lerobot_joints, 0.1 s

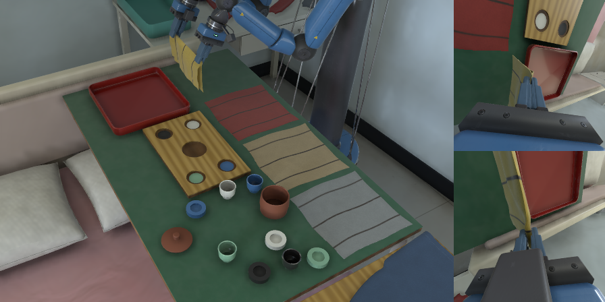R joints -1 9 122 0 -103 -90, 542 -205 169, 46 1 -89, 89 2 46, 12. L joints -32 17 111 -15 -102 -64, 538 -1 170, 47 0 -88, 88 1 47, 3. Torso joints 637. Base. Camera 1183 1352 1097, -36 -64 -67, -88 48 2
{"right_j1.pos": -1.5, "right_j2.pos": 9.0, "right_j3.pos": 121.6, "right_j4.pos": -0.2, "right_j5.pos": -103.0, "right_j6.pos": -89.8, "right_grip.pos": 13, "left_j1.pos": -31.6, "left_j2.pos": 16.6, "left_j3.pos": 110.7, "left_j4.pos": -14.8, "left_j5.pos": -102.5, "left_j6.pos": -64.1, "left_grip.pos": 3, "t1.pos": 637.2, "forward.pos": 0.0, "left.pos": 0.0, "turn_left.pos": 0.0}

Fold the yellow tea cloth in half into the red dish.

{"right_j1.pos": -1.6, "right_j2.pos": 9.4, "right_j3.pos": 121.2, "right_j4.pos": -0.3, "right_j5.pos": -103.0, "right_j6.pos": -89.7, "right_grip.pos": 6, "left_j1.pos": -31.4, "left_j2.pos": 16.8, "left_j3.pos": 110.4, "left_j4.pos": -14.7, "left_j5.pos": -102.4, "left_j6.pos": -64.3, "left_grip.pos": 5, "t1.pos": 637.2, "forward.pos": -0.1, "left.pos": 0.0, "turn_left.pos": 0.0}
